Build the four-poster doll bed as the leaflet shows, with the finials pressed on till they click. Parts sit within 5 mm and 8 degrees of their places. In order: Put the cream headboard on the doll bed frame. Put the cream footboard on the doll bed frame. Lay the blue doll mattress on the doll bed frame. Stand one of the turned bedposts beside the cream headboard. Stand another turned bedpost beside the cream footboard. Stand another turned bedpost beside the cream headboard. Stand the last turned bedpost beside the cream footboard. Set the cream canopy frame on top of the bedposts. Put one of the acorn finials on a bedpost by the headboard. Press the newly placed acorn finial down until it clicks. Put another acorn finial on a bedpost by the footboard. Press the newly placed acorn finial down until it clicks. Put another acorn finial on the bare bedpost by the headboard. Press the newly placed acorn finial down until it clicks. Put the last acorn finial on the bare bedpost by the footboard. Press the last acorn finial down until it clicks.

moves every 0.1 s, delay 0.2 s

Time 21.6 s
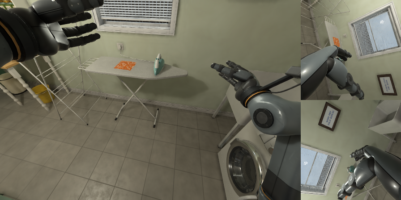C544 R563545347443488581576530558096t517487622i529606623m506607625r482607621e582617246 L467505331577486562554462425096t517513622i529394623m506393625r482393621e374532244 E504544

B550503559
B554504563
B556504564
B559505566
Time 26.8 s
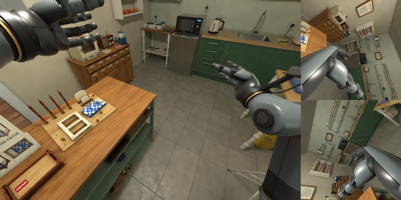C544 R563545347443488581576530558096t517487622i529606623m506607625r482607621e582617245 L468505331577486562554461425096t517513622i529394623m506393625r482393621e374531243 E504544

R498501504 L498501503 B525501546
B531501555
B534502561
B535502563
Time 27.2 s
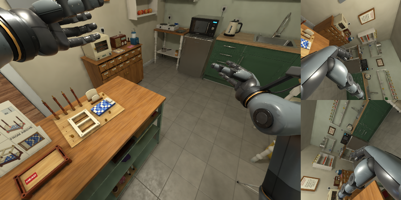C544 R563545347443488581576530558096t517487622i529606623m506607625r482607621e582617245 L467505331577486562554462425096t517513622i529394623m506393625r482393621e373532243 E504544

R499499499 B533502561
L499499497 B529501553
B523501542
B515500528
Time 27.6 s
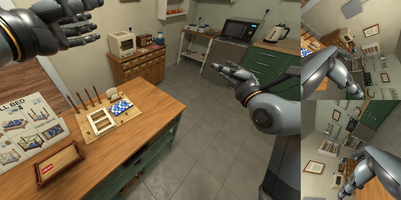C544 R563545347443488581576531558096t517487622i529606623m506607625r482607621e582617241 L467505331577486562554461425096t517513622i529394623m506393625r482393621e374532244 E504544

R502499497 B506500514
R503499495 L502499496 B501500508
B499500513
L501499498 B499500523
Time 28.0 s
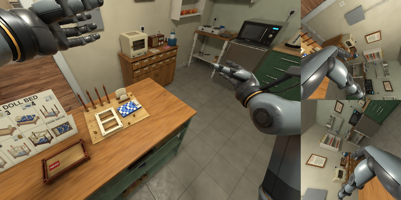C544 R563545347443488581576531558096t517487622i529606623m506607625r482607621e582617244 L467505331577486562553461425096t517513622i529394623m506393625r482393621e374532242 E504544

R498500501 B500500533
R497500503 L497501502 B500500541
B500500547
R499500499 B500500552
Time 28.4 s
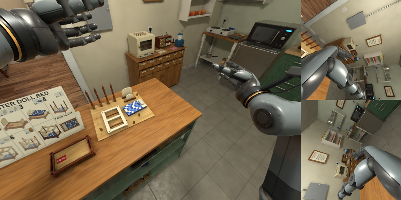C544 R563545347443488581576531558096t517487622i529606623m506607625r482607621e582617245 L468505331577486562554461425096t517513622i529394623m506393625r482393621e374532243 E504544

L500499498 B500500558
B500500565
B500500570
R499500501 B500500574
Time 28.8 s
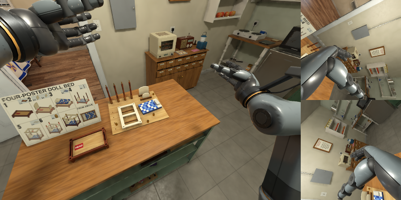C544 R563545347443488581576530558096t517487622i529606623m506607625r482607621e582617245 L467505331577486562554462425096t517513622i529394623m506393625r482393621e373532243 E504544

B500500577
B500500580
R500499499 B499500582
B499500583
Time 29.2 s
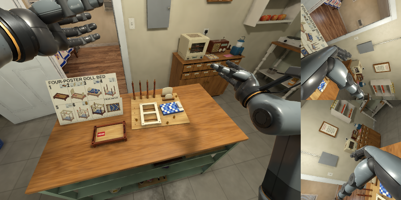C544 R563545347443488581576531558096t517487622i529606623m506607625r482607621e582617245 L467505331577486562554461425096t517513622i529394623m506393625r482393621e374532243 E504544

B500500581
B500500580
L500500500 B500500577
B500500574
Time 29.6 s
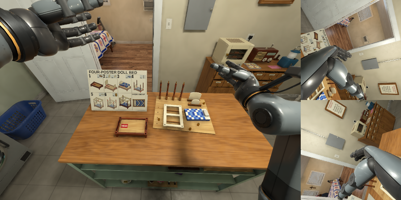C544 R563545347443488581576530558096t517487622i529606623m506607625r482607621e582617245 L467505331577486562554461425096t517513622i529394623m506393625r482393621e374532243 E504544

B500500569
B499500564
B499500558
B500500552
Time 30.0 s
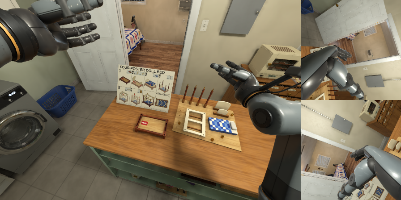C544 R563545347443488581576530558096t517487622i529606623m506607625r482607621e583617243 L467505331577486562554461425096t517513622i529394623m506393625r482393621e374532246 E504544

L501500500 B500500545
R501501500 L501500501 B500500536
B500500528
R502500499 B500500519
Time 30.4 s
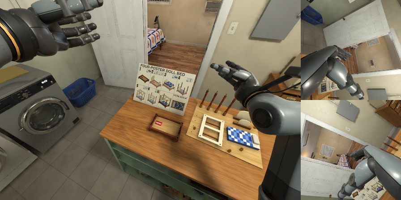C544 R563545347443488581576530558096t517487622i529606623m506607625r482607621e582617245 L467505331577486562553461425096t517513622i529394623m506393625r482393621e374532243 E504544

L502500500 B500500511
hold
R501500500
hold
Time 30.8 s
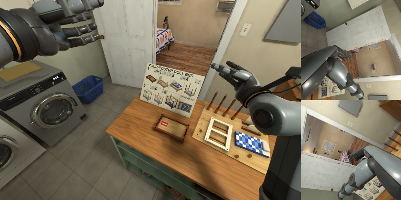C544 R563545347443488581576530558096t517487622i529606623m506607625r482607621e582617245 L468505331577486562553461425096t517513622i529394623m506393625r482393621e374531243 E504544

hold
hold
E495501
E474504
E442509
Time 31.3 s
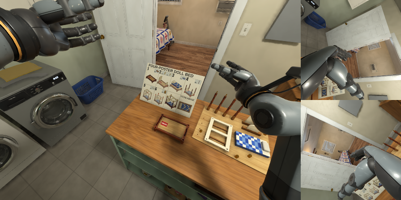C544 R563545347443488581576530558096t517487622i529606623m506607625r482607621e582617245 L468505331577486562554461425096t517513622i529394623m506393625r482393621e374531243 E504544

E411514
E392517
E393517
E411514
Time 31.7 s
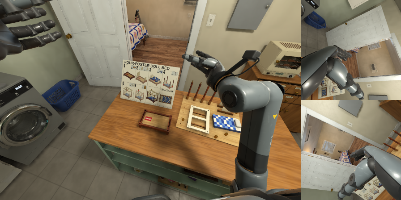C547 R524544362420488559553531579096t517487622i529606623m506607625r482607621e574616271 L438504316553486583575461446096t517513622i529394623m506393625r482393621e377531203 E485547

E444509
hold
hold
hold
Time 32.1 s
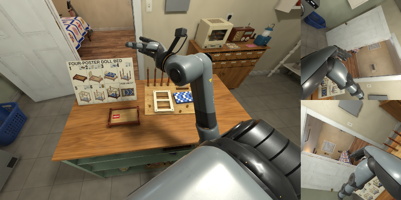C550 R484543365406488532527530591096t517487622i529606623m506607625r482607621e560616293 L417503295526486596588461471096t517513622i529394623m506393625r482393621e392530169 E468550

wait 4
Rr500499500
Rr502480501
Rr504448488
Rr505437459
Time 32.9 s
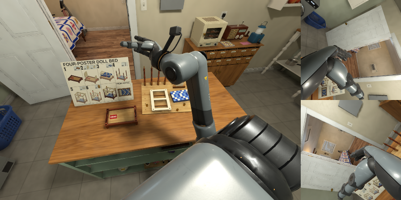C550 R483543364406488531526531592096t517487622i529606623m506607625r482602622e559616294 L416503294525486596588461472096t517513622i529394623m506393625r482393621e393530168 E467550

Rr503456448
Rr501483459
hold
Rr500500494
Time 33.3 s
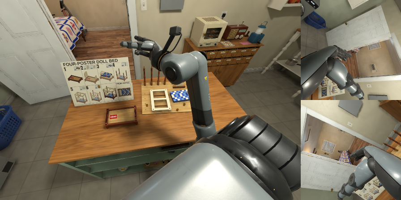C550 R483543364406488531526531592096t517487622i529606623m506607625r487540573e559616294 L416503294525486596588461472096t517513622i529394623m506393625r482393621e393530168 E467550

hold
R499499500500499501500
R496496498500497503500
R492493496499495506500e501498504
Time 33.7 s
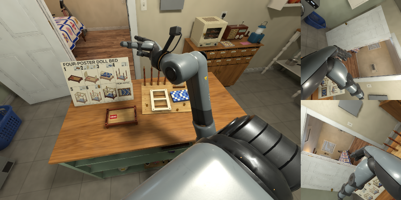C550 R483543364405488530525531592096t517487622i529606623m506607625r487540567e559616294 L416503294525486596588461472096t517513622i529394623m506393625r482393621e393530168 E467550

R488489495498492510500e503497507
R486485494497489514500e503496508
R484481492496486517500e502496509
R485477491494484521500e502495511
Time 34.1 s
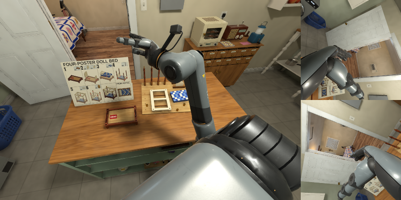C550 R478538362405474520509536593096t517487622i529606623m506607625r487540567e560614296 L416503294525486596588461472096t517513622i529394623m506393625r482393621e393530168 E467550

R488474492491483524500e503494512
R492472495488482526500e504493514
R497469500485481530500e504491515
R502469508481481532500e504491516
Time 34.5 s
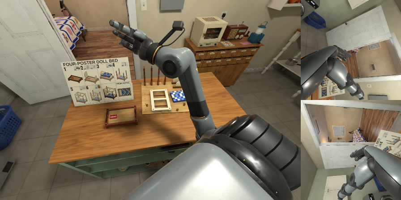C550 R473525358418443502472545585096t517487622i529606623m506607625r487540567e561612302 L416503294525486596588461472096t517513622i529394623m506393625r482393621e393530168 E467550

R509469517477481534500e504489517
R515473529474482535500e504488517
R521478542470483537500e504487517
R526486554466486538500e504486517
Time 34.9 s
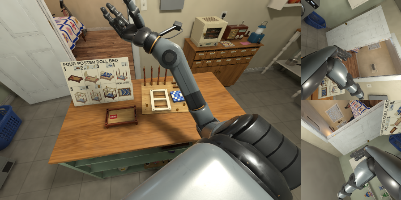C550 R478510366456411509428542555096t517487622i529606623m506607625r487540567e562607310 L416503294525486596588461472096t517513622i529394623m506393625r482393621e393530168 E467550

R530497566463489538500e504485517
R533509575462492538500e504485517
R536522580461495538500e505483517
R536539583459499536500e507481516
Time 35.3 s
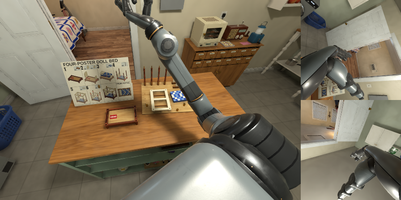C550 R491507391498412547405516527096t517487622i529606623m506607625r487540567e563602316 L416503294525486596588461472096t517513622i529394623m506393625r482393621e393530168 E467550

R540549579459504536500e507480516
R543559572460509535500e506480515
R544564560462512532500e506481513
R545567548464515530500e505482512
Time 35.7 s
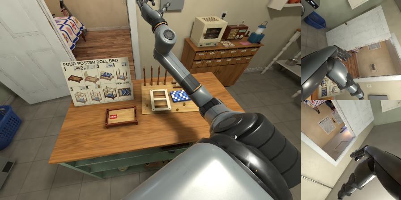C550 R512531431541473587410474534096t517487622i529606623m506607625r487540567e565593324 L416503294525486596588461472096t517513622i529394623m506393625r482393621e393530168 E467550

R545567536466518528500e505482511
R544564524469520525500e504482510
R542558513472520522500e503484509
R539552505475520520500e503486508
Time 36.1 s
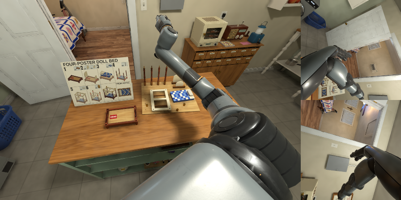C550 R532563446560537571438466571096t517487622i529606623m506607625r487540567e567585329 L416503294525486596588461472096t517513622i529394623m506393625r482393621e393530168 E467550

R535544498479520517500e502486508
R530536493482519513500e502488506
R525529491484517511500e501489505
R520523491487514509500e501491504
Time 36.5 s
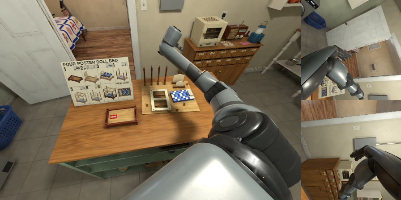C550 R548584445562571534471481594096t517487622i529606623m506607625r487540567e568579332 L416503294525486596588461472096t517513622i529394623m506393625r482393621e393530168 E467550

R515516492490511507500e501493503
R511511493493508504500e501495502
R506505496496505502500
hold
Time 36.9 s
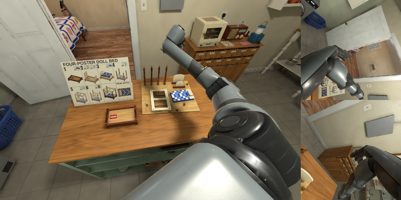C550 R555592440557581511489494599096t517487622i529606623m506607625r487540567e569576333 L416503294525486596588461472096t517513622i529394623m506393625r482393621e393530168 E467550

R500500500
R500500500
hold
Rt500502501i500498501m500498500
R498501498t500507502i499493501m500492500
R496506496t500511502i499489501m500488500
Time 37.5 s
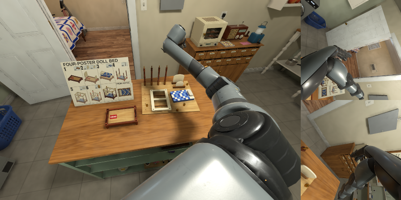C550 R555593440557582509491495599096t517487622i529606623m506607625r487540567e569576333 L416503294525486596588461472096t517513622i529394623m506393625r482393621e393530168 E467550

R494521494t500510501i499488500m500488500
R493538494t500512500i499489500m500488500
R496549496t500510500i499488500m500488500
R501554497t500511500i499488500m500488500
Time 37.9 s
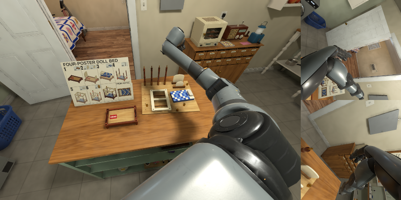C550 R553600438557582509491495599079t517498624i528593625m506594625r487540567e569580331 L416503294525486596588461472096t517513622i529394623m506393625r482393621e393530168 E467550

R504553498t500512500i499488500m500488500
R505548500500499501500t500511500i499488500m500488500
R504538500t500510500i499489500m500488500
R503525500t500509500i500495500m500495500
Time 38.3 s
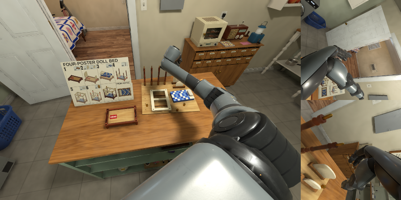C550 R554622437557582509491496599051t517512624i526579625m506580625r487540567e568587327 L416503294525486596588461472096t517513622i529394623m506393625r482393621e393530168 E467550

R502512500t500508500i500496500m500495500
R500504500t500506499i500495499m500496499r500500499
Rt500500499i500498500m500498500
Rt500504499i500498500m500498500
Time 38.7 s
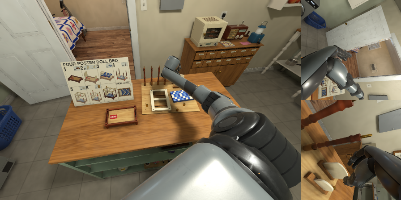C550 R555632437557582509490496599032t517522624i526570625m506571625r487540567e567589326 L416503294525486596588461472096t517513622i529394623m506393625r482393621e393530168 E467550

Rt501513497i500495499m500494498r500500498
Rt500500501i500501500m500499500r500500501
R501501501t500504499i500496499m500497499r500500499
R502503502t499498502i500498501m500498502r500500501
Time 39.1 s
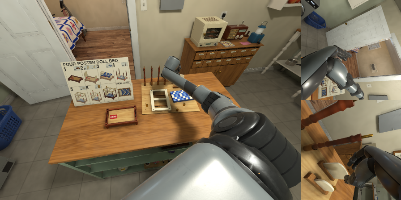C550 R555632437557582509490495599019t518530622i525565624m506566623r487540565e567589326 L416503294525486596588461472096t517513622i529394623m506393625r482393621e393530168 E467550

R503505502500501500500t499502501m500497501
R504507502t500502501i500497501m500496501r500500501
R504508502t500505500i500495500m500494500
R502508502t500505500i499494500
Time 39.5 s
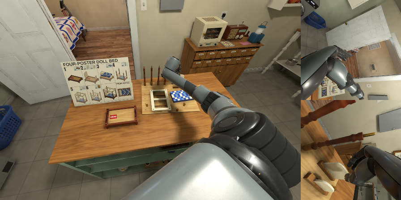C550 R556634438557582509491496600018t517529624i525564625m506564625r487540566e566589327 L416503294525486596588461472096t517513622i529394623m506393625r482393621e393530168 E467550

R502508501t500505500i499494500m500494500
R502508501t500505500i499494500m500494500
R502506500t500505500i499494500m500494500
R501504500t500505500m500495500
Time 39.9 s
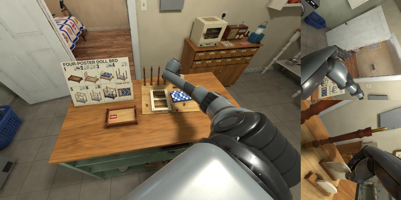C550 R557637438557582509491496600006t517535624i524557625m506557625r487540567e565590327 L416503294525486596588461472096t517513622i529394623m506393625r482393621e393530168 E467550

Rt501509497i500495498m500496497r500500499
R501502500500501500500t502519492i499491495m500492494r500500497
Rt504526488i499487494m500489493
Rr500500497
